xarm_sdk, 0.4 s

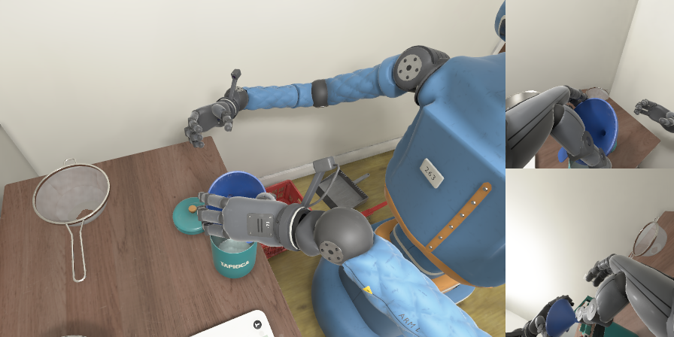R 613 -312 995, 8 96 25, 100 -8 0, 51, tips 17 13 123, 27 80 124, 6 81 124, -16 80 121. L 636 -81 1027, -11 -72 -69, -98 21 -7, 96, tips 17 13 121, 29 -109 122, 6 -105 125, -17 -102 121. Camera 749 224 1491, -27 -60 -76, -93 37 4
right.set_servo_cartesian([613.2, -311.7, 994.9, -0.5, -75.3, -94.4])
right.set_gripper_position(452)
right.move_thumb(16.8, 12.9, 123.3)
right.move_index(26.6, 80.0, 124.5)
right.move_middle(5.6, 80.9, 124.3)
right.move_ring(-15.6, 80.1, 120.9)
left.set_servo_cartesian([636.4, -81.0, 1027.1, -174.4, -46.1, -106.1])
left.set_gripper_position(850)
left.move_thumb(17.1, 13.1, 121.5)
left.move_index(29.4, -109.0, 121.5)
left.move_middle(5.6, -105.3, 124.5)
left.move_ring(-17.5, -101.5, 120.9)

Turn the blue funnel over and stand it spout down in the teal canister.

right.set_servo_cartesian([613.2, -319.9, 995.1, -0.4, -75.2, -94.5])
right.set_gripper_position(443)
right.move_thumb(16.8, 13.7, 123.3)
right.move_index(26.9, 80.6, 124.0)
right.move_middle(5.6, 80.9, 124.5)
right.move_ring(-15.4, 80.3, 120.8)
left.set_servo_cartesian([643.2, -71.7, 1022.6, -176.0, -24.6, -109.5])
left.set_gripper_position(791)
left.move_thumb(16.1, 4.4, 123.4)
left.move_index(28.4, -97.9, 125.6)
left.move_middle(5.6, -95.2, 125.5)
left.move_ring(-17.6, -101.5, 120.9)
